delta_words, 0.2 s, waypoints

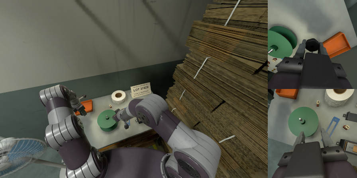R -140 666 376, -42 79 44, 72 0 69, 58. L -450 704 420, 2 100 -1, -85 2 52, 44. Base. Camera 869, 0 70 72, 100 0 0

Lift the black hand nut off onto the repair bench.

R left 53 down 12 away 3 tipnear 4 ccw 4 tipright 4 L left 32 down 32 away 2 cw 9 tipleft 1 close 10 B500500500
